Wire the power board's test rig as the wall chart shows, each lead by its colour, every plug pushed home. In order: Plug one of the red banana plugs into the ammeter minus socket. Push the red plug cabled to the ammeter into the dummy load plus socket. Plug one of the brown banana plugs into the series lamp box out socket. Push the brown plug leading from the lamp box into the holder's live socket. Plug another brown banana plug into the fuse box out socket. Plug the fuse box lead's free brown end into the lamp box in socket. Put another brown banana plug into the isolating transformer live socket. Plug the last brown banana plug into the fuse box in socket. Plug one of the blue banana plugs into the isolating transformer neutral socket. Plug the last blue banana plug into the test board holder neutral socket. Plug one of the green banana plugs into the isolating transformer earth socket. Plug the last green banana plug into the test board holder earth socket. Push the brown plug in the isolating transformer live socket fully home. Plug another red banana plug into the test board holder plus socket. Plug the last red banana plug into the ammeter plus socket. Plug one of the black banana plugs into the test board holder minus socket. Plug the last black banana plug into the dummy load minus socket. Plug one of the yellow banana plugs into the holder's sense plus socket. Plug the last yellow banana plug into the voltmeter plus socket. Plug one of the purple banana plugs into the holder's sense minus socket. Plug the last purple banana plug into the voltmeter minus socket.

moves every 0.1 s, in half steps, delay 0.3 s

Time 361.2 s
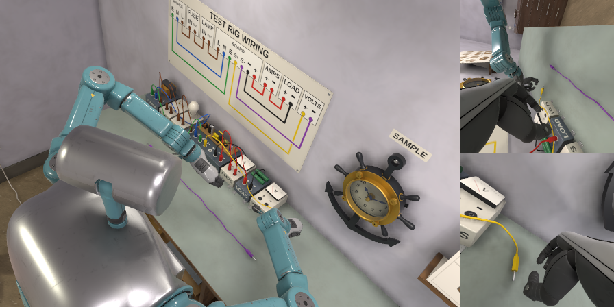C547 R585773412505600503593494537010t518529606i518564608m507543574e566715329 L519743446542583537434500575016t515475624i515432625m506456574e422675471

R512490503500524500500
R508494502500514500500
R502498500
hold
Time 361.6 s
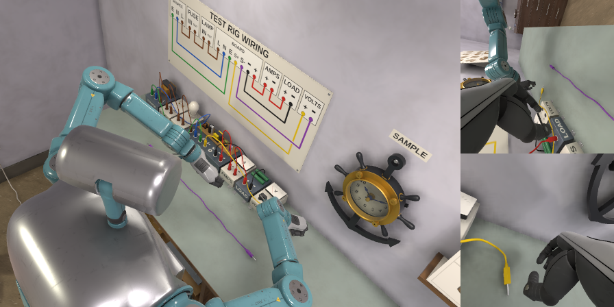C547 R588770413506600501599494511010t518529606i518564608m507543574e563715336 L519743446542583537434500575016t515475624i515432625m506456574e422675471

hold
R498502501500506500500
R493502502502514499500
R488504505504524499500e486498525
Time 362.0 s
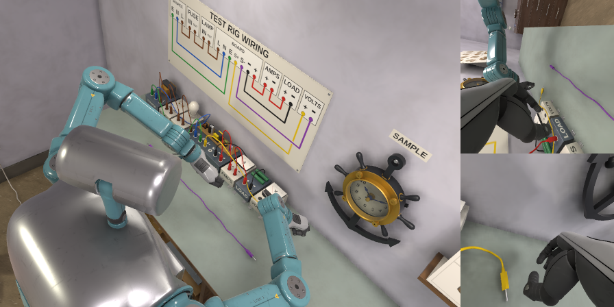C547 R589769413506600501600494504010t518529606i518564608m507543574e562715338 L519743446542583537434500575016t515475624i515432625m506456574e422675471

R488506507504530499500
R485506509505534497500
R485508509505534497500
R485506509506534499500
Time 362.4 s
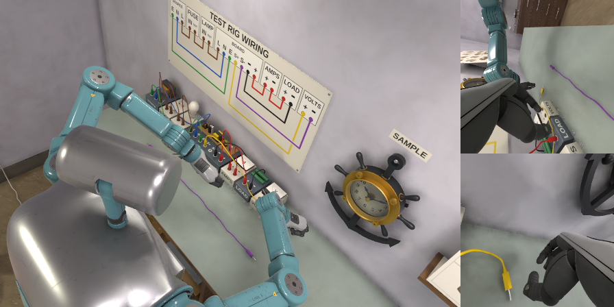C547 R588770413506600502600494495010t518529606i518564608m507543574e560715341 L519743446542583537434500575016t515475624i515432625m506456574e422675471

R484506506506534499500
R484506506505534497500
R485508509505532497500
R488506507504526499500
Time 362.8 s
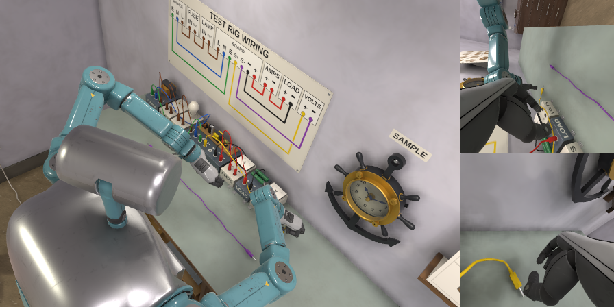C547 R585771415508600504595493470010t518529606i518564608m507543574e554716348 L519743446542583537434500575016t515475624i515432625m506456574e422675471

R491504504502518500500e484488523
R496500501500510500500
hold
hold
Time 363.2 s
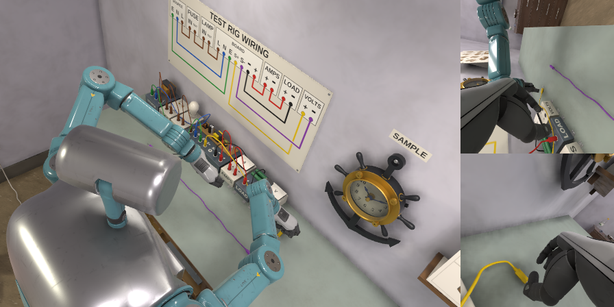C547 R582772417510599505586494449010t518529606i518564608m507543574e547716355 L519743446542583537434500575016t515475624i515432625m506456574e422675471

R502500500
hold
hold
R500514500
R500530500500502500500e490498506
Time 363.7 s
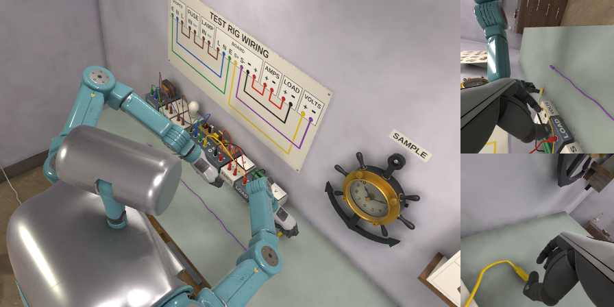C547 R582772417511599505583494445010t518529606i518564608m507543574e546714357 L519743446542583537434500575016t515475624i515432625m506456574e422675471

R498538500e489498510
R500536500e487498509
R500530500
R500520500
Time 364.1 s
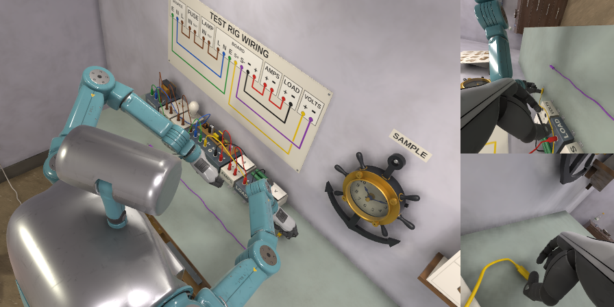C547 R582776417511599505583494444010t518529606i518564608m507543574e545715358 L519743446542583537434500575016t515475624i515432625m506456574e422675471

R498514500502500500500
R500510500
R502506500
Rt500500501
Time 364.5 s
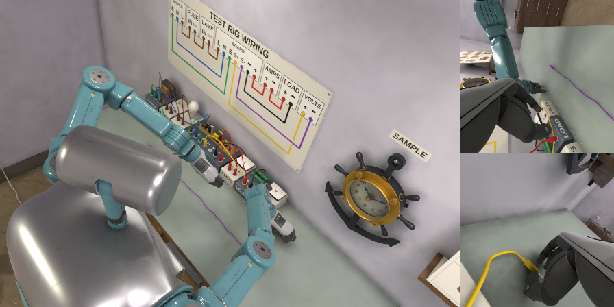C547 R582782417511599505583494444010t518529606i518564608m507543574e542715360 L519743446542583537434500575016t515475624i515432625m506456574e422675471

hold
hold
Rt501504501i501495500
hold
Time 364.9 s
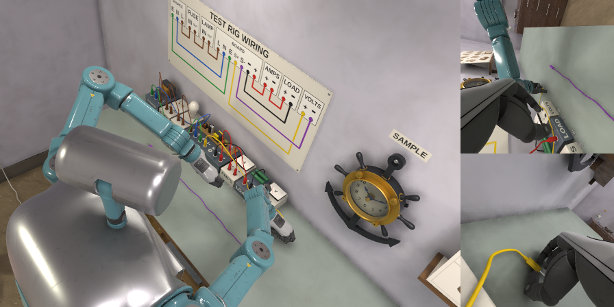C547 R581783417511599506583495444009t517530605i518564608m507543574e542715360 L519743446542583537434500575016t515475624i515432625m506456574e422675471

Ri501495500
Ri500495500
Rt500502501i500495500
Rt500503501i500499500
Rt500500499i500499499
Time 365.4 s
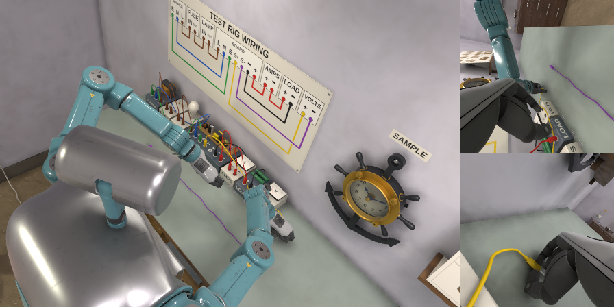C547 R581783418510599506583495444004t518532606i518560608m507543574e542715360 L519743446542583537434500575016t515475624i515432625m506456574e422675471

Rt501502498i501497497m500500497
hold
Rt500503500i500496499m500500497
Rm500500497
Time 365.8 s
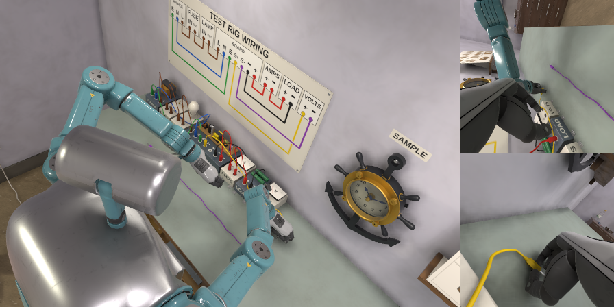C547 R581783418510599506583495444003t517533606i518558608m507543574e542715360 L519743446542583537434500575016t515475624i515432625m506456574e422675471

Ri501496499m500500497
Rm500500497
R500502498m500500497
R500500498
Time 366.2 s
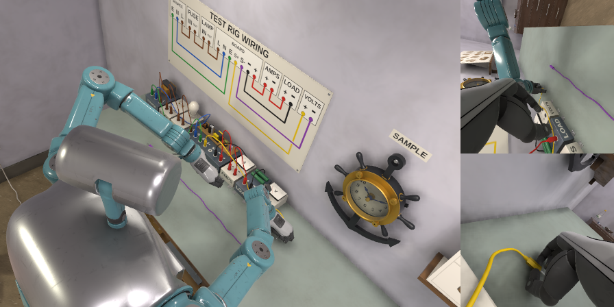C547 R582783417511599506583494444001t518534605i518557608m507544570e542715360 L519743446542583537434500575016t515475624i515432625m506456574e422675471

R500494498m500501498
R500488498
R500482500
R500482500
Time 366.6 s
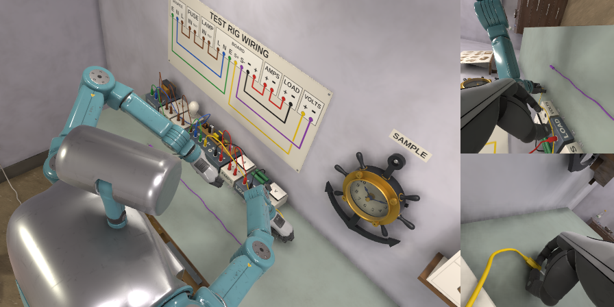C547 R582783417511599506583494444001t518534606i519557608m507544566e542715360 L519743446542583537434500575016t515475624i515432625m506456574e422675471

R502480500
R500474500
R500464500
R500454500e523472497
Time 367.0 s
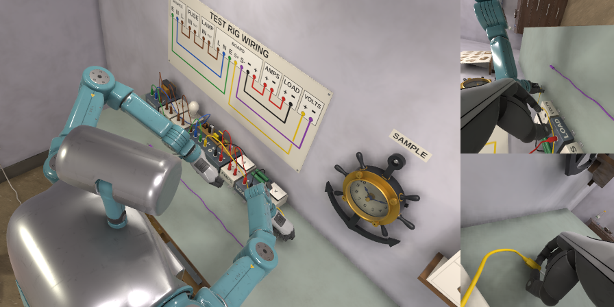C547 R582780417511599506583494444002t518534606i519557608m507545565e544714359 L519743446542583537434500575016t515475624i515432625m506456574e422675471

R500446500e525464498
R500444500e521468497
R500450500e517476496
R500464500
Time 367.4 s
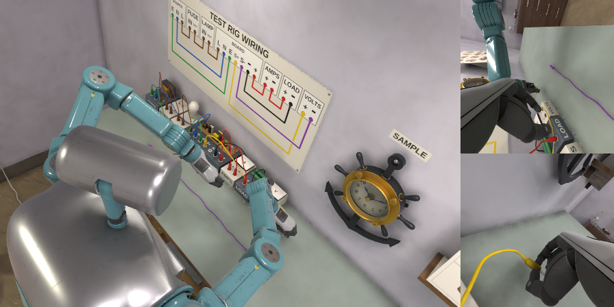C547 R582772417511599506583494444002t518534606i519557608m507545565e548711358 L519743446542583537434500575016t515475624i515432625m506456574e422675471

R500478500
hold
hold
hold
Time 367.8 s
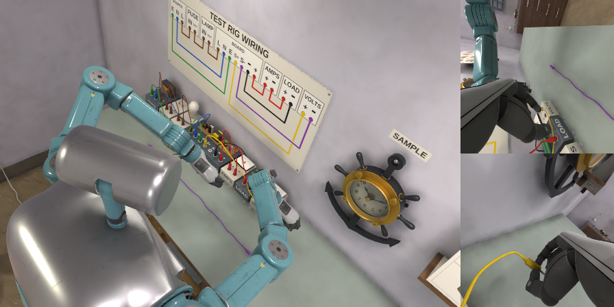C547 R582762417511599506583494444002t518534606i519557608m507545565e552706357 L519743446542583537434500575016t515475624i515432625m506456574e422675471

R500500500 Lt500496500i500502500
Lt501489498i501509498m500500498
Lt500496499i500503499m500501500
Lt500502500i500499500m500500501
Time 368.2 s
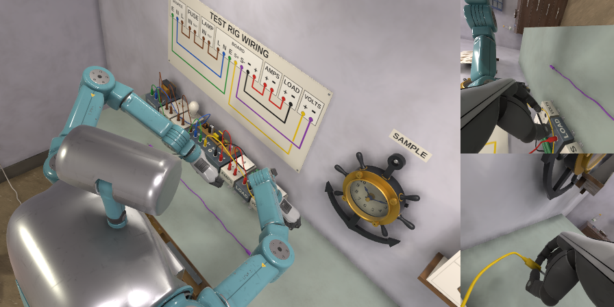C547 R582761417511599506583494444002t518534606i519557608m507545565e552705357 L519743446542583537434500575016t515475624i515432625m506456574e422675471

R500498500502498499500 Li499496501
R496496501506494499500
R491492502515488499500
R487488503523482499500
